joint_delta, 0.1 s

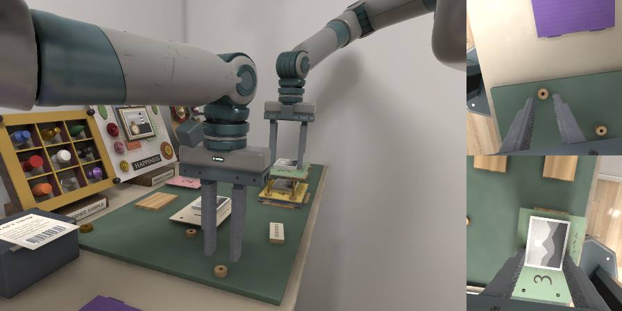R joints 91 35 -121 119 74 -63 -26, 483 -163 105, 0 0 -100, -91 -42 0, 63. L joints 51 49 -92 137 50 -88 25, 338 206 50, 0 0 -100, 91 42 0, 32. Torso joints 870. Base. Camera 37 490 295, 69 -69 -22, -70 -71 3

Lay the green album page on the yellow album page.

R499499500500500500500495 L496516497505495507493500 B500500500
